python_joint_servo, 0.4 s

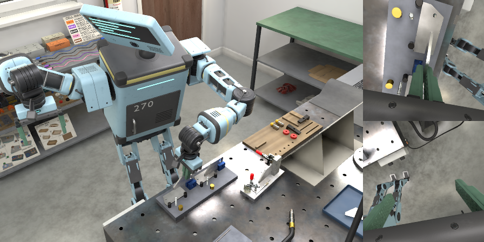R joints 26 122 12 98 126 -103 14, 337 -482 426, 0 0 -100, 0 -100 0, 110. L joints 101 10 -89 89 90 -88 0, 438 -23 105, -11 -5 -99, -97 -19 12, 4. Torso joints 470. Base. Camera 1329 -505 1125, -71 37 -59, 48 88 -2
right.servo_j([0.446, 2.135, 0.218, 1.715, 2.196, -1.802, 0.244])
right.gripper.move(0.110)
left.servo_j([1.761, 0.181, -1.560, 1.552, 1.565, -1.528, -0.007])
left.gripper.move(0.004)
torso.move(0.470)
base.move(0.000, 0.000, 0.000)

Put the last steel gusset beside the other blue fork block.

left.servo_j([1.746, 0.180, -1.568, 1.544, 1.551, -1.518, -0.014])
left.gripper.move(0.000)
